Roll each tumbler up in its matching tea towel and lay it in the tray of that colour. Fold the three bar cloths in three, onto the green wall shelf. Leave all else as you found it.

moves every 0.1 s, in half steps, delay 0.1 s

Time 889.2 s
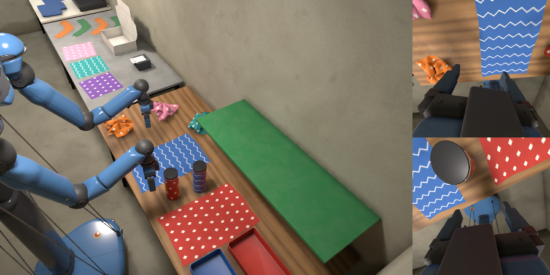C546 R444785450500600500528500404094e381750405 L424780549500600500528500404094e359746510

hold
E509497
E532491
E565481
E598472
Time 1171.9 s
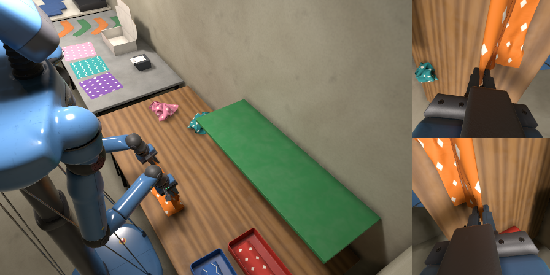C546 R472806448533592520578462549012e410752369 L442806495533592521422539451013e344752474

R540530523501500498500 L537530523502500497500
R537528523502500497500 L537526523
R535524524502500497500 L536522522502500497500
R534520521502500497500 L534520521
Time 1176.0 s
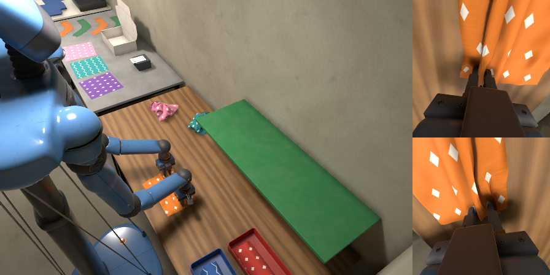C546 R482839454500600500585500553034e432752398 L453839501500600500415500447024e380752481

R510498506 L509500508
R512500507500500500510 L510502506500500500510
R512500507 L513500506
R510492506 L510494506
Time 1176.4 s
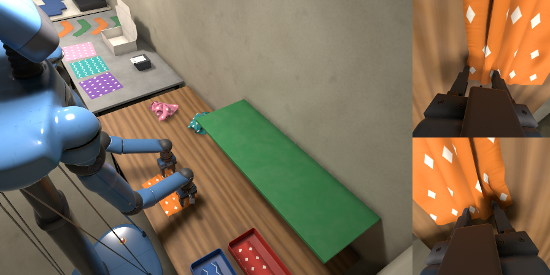C546 R484839455500600500585500553056e434751400 L455839502500600500415500447056e383751482

R507478504 L508480505
R510468506500500500496 L512466507500500500495
R519462512 L519460512500500500496
R526468519500500500492 L527468517500500500492
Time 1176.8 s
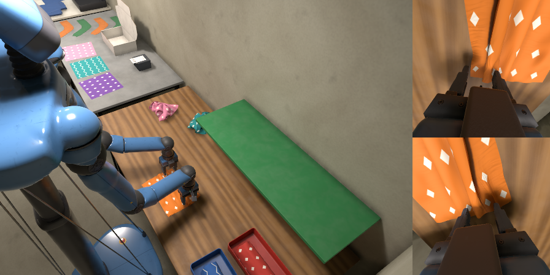C546 R487835457500600500585500553056e435751401 L457835504500600500415500447056e384751482

R531482519 L531482519
R524494515 L524494515
R512498507 L512500507
hold
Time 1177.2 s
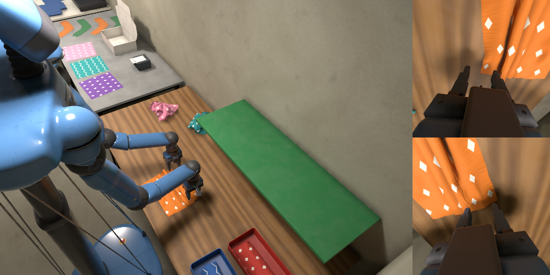C546 R492830460500600500585500553048e439749405 L463830507500600500415500447051e390749484

L497498498
hold
hold
hold
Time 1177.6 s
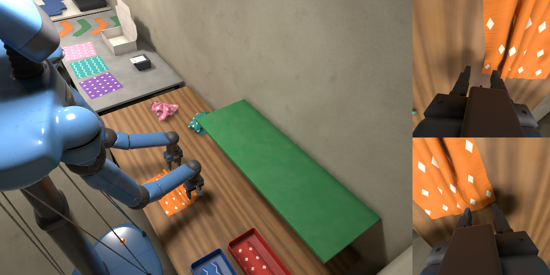C546 R493830461500600500585500553048e440749405 L463830508500600500415500447048e390749484

hold
R499512509499488502494 L488512497500496500494
R499524516498476503490 L476524492497492501490
R506530525496474502500 L472530492497492501500
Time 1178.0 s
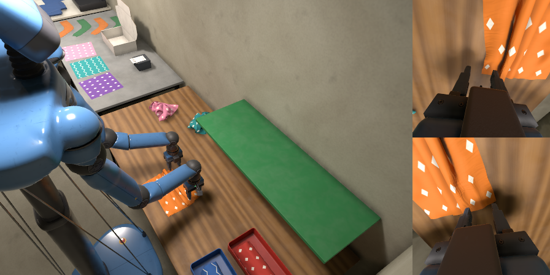C546 R493831461499600500583501556048e440749406 L462831507500600500416500446048e389750484

R512532526496478502500 L476532492499494502500
R506526513499486502500 L482528491
R495518497 L486520492500498500500
R492514490 L491512492
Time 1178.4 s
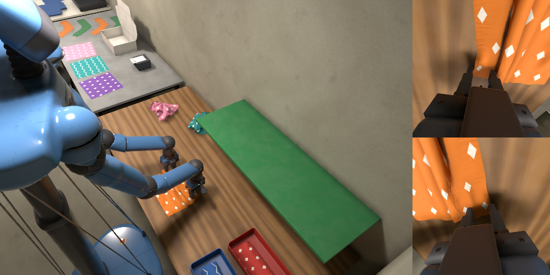C546 R494838466498600497573504569038e447744414 L457838506499600499418498442038e387750483

R496508495 L496508495
hold
R498504499499500502490 L498508499500500500490
R498504496499500502490 L497508498500500500490
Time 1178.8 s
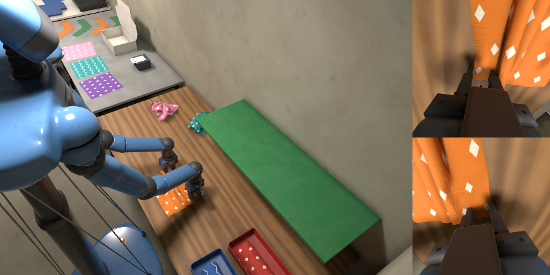C546 R493839465498600498572503569038e446745414 L456839505499600499419499442038e386750483

R494504494500500500490 L493508496500500500490
R491504492 L490508494
R491504492500500500490 L493508496501500498490
R493504493499500502490 L492508495500500500490
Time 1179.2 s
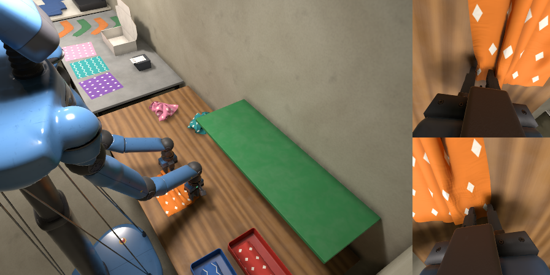C546 R492839464498600498572503569028e445746412 L455839504499600499419498442027e385751483

R493504493499500502490 L490508494500500500490
R492504490500500500490 L488508493
R492504490500500500491 L486508492
R493504493500500500491 L492508497500500500491
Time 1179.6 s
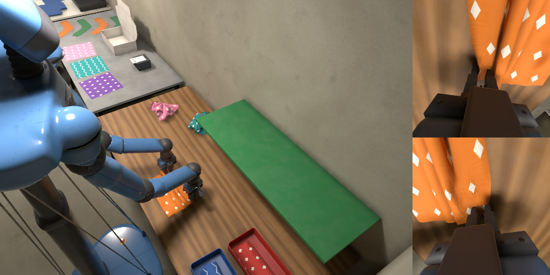C546 R491839463498600498572503569018e444747411 L454839503498600499419498442018e383751482

R497504498500502500491 L494508499500500500492
R500504500500502500494 L496508500500500500492
R500504500500500500500
R500504500
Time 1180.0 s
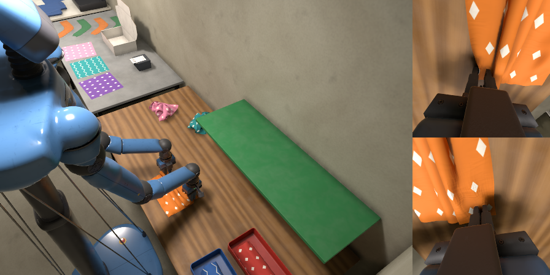C546 R490839462498600497573503569008e443747410 L453839502499600499419499442017e382752482

L497508501500500500495
hold
R502504501500500500495
hold
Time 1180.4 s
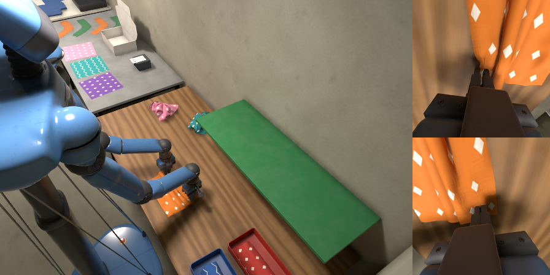C546 R490839462498600497572503569003e443747410 L453839502499600499419499441008e382752482

hold
R500504500
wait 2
R500494500500500500510
R502484501499500502530
